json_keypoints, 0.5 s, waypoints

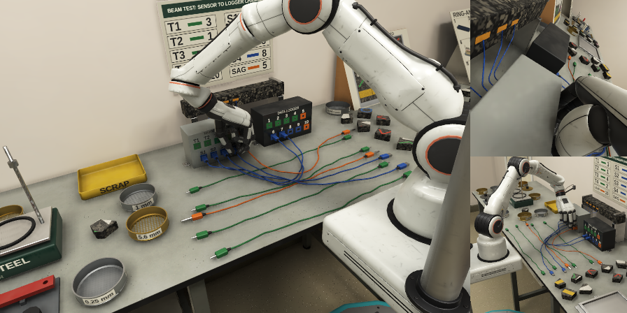R 628 181 45, 3 0 -100, -10 -99 0, 6, tips 21 54 175, 34 84 178, 8 79 177, -14 57 86, -30 57 77. Base. Camera -234 552 539, 80 -34 -49, -44 -90 -9
{"arm": {"points": [623.4, 181.4, 165.1, 628.9, 194.3, 45.2, 626.2, 168.1, 45.2], "thumb": [21.4, 53.8, 175.5], "index": [33.5, 83.7, 178.4], "middle": [7.8, 79.4, 176.9], "ring": [-13.6, 57.4, 85.5], "little": [-29.8, 57.1, 77.3]}, "base": [0.0, 0.0, 0.000]}

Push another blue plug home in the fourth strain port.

{"arm": {"points": [635.0, 182.2, 166.5, 641.1, 192.4, 46.7, 639.2, 172.5, 46.6], "thumb": [24.2, 79.9, 165.5], "index": [31.2, 66.7, 172.4], "middle": [7.9, 67.3, 170.8], "ring": [-14.5, 58.9, 80.2], "little": [-30.1, 58.6, 73.1]}}
